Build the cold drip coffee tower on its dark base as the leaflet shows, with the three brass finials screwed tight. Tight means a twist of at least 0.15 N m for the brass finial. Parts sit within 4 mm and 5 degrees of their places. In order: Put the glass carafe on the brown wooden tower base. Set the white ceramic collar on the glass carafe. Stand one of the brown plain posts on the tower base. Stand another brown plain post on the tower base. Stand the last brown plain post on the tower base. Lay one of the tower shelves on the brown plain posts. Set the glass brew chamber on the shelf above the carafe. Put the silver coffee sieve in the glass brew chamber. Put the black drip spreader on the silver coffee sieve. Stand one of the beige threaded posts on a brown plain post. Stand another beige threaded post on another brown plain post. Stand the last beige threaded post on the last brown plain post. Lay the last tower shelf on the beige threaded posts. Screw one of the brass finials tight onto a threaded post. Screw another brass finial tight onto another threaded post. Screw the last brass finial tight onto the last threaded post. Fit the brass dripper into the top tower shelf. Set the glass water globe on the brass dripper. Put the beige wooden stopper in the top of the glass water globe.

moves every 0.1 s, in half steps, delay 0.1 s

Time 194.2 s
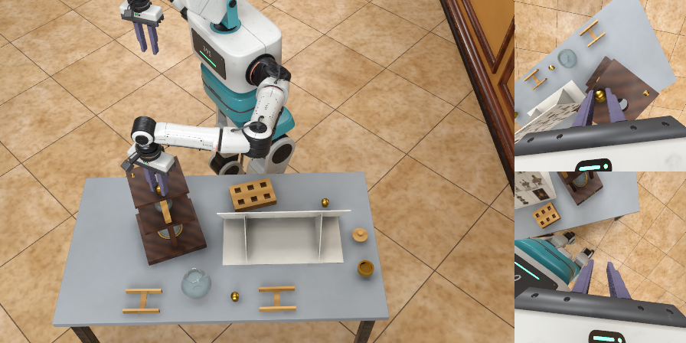C551 R396789617500600500406500534032e373736687 L414826497499600499414500552027e488771500

L500510500502604500500
L500510498502604500500
L500510500500604500500
L500510500500604500500
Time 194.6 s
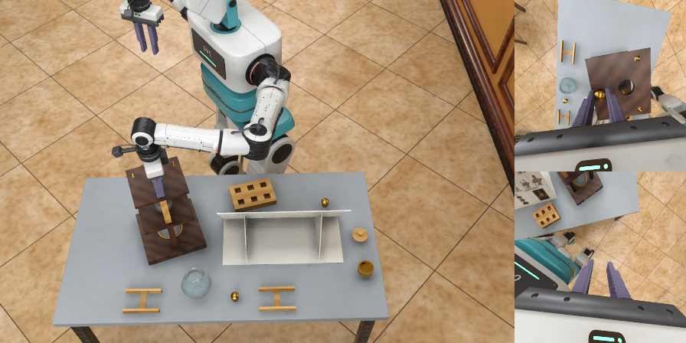C551 R396789617500600500406500534032e373736687 L414826497499600500486500599027e488773500

L500510500500604500500e498500500
L500510500500604500500
L500510500500604500500
L502510500502604498500
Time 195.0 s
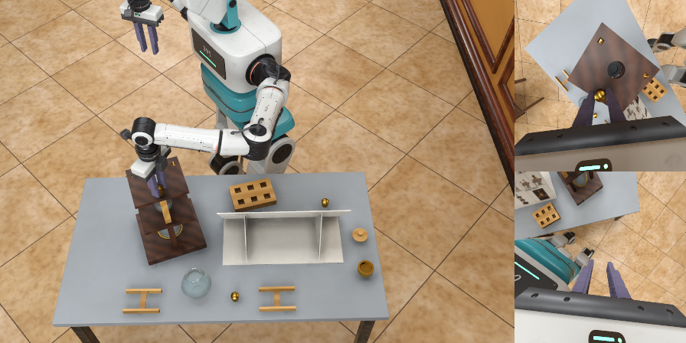C551 R396789617500600500406500534032e373736687 L414826497499600500553500585027e488773500

L502510498500604498500
L500510498500604500500
L500510500500604500500
L500510500500604498500
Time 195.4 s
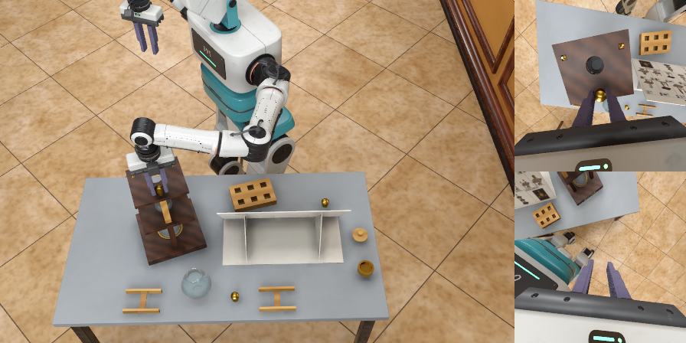C551 R396789617500600500406500534032e374736687 L414826497500600501598500522027e487774500

L500510498500604498500
L500510498500604500500e500498500
L502510498500604500500
L502510500500604500500
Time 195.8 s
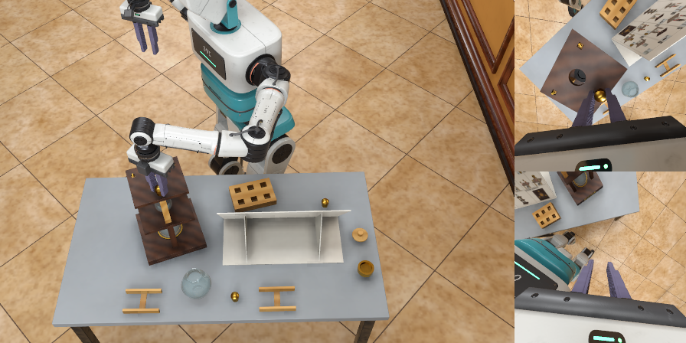C551 R396789617500600500406500534032e374736687 L414826497500600500578500438027e487775500

L500510500500604498500
L500510498500596498500
L500510498500560500500
hold
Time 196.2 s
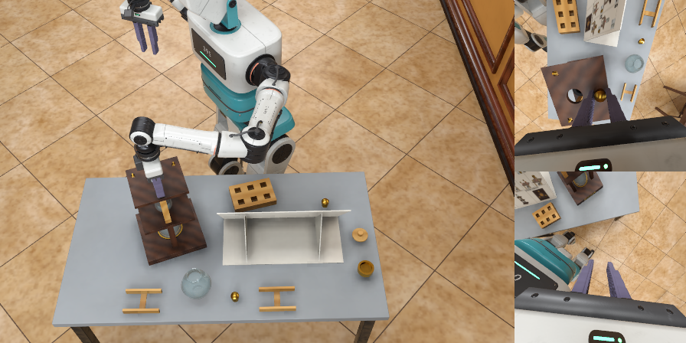C551 R396789617500600500406500534032e374736687 L414826497501600500525499403027e486776500

hold
hold
L500500498
hold
hold
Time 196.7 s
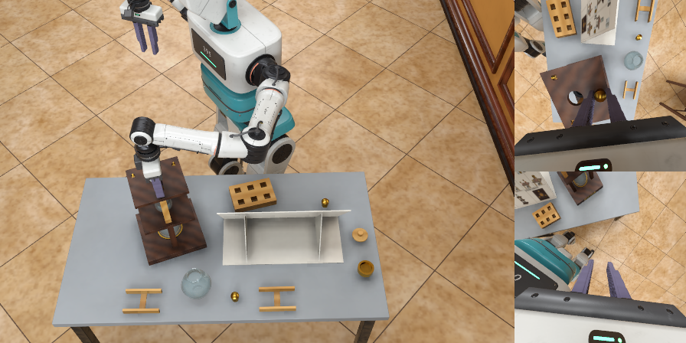C551 R396789617500600500406500534032e374736687 L414826497501600500524500403027e486776500

hold
L500502500500500500514
L498502500500500500513
hold
hold
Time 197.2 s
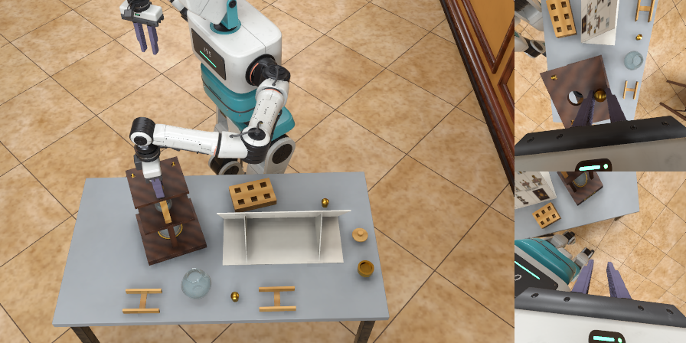C551 R396789617500600500406500534032e374736687 L414826497501600500524500403041e486776500

L500500500500498500500
L502502500500468500500
L502506500500424500500
L500506500500400500500
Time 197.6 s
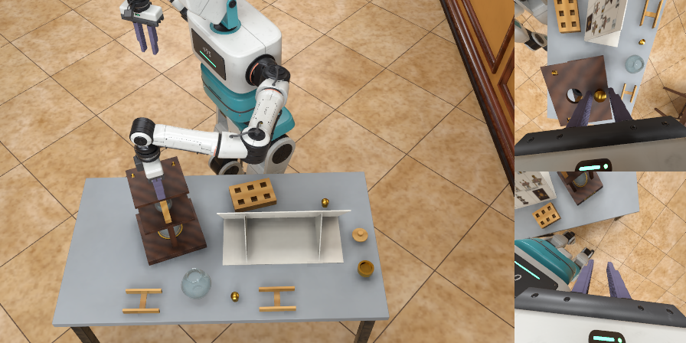C551 R396789617500600500406500534032e374736687 L414827497501600500550500413040e486776500

L500502500500396500500
L500500502500394500500
L500498500500394500500e504494500
L500498500500394500500
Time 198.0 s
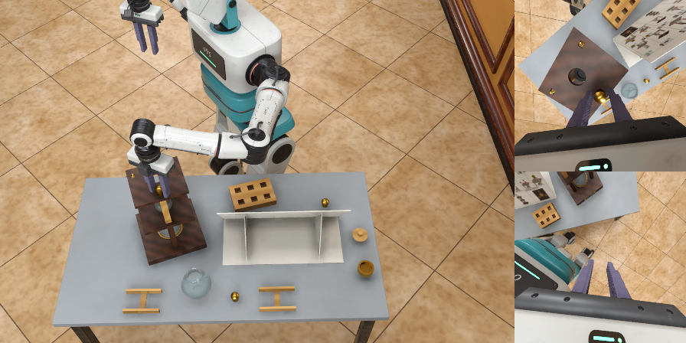C551 R396789617500600500406500534032e374736687 L414827497501600500597499477040e487776500

L500500500500394500500
L500500500500394500500
L500500500500394500500e506494501
L500500500500394500500
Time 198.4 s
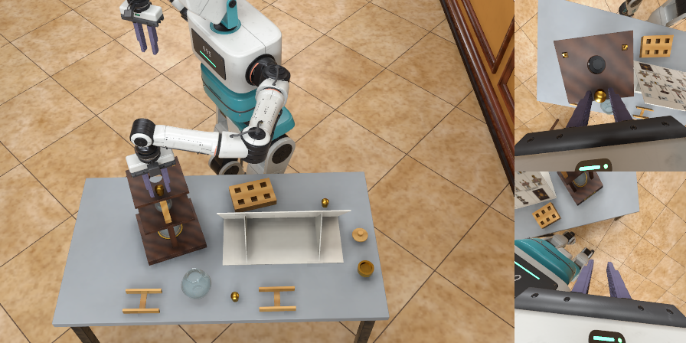C551 R396789617500600500406500534032e374736687 L414827497501600501588499547040e487775500

L500498500500394500500
L500500500500394500500
L500500500500394502500
L500500500500394502500e506490501
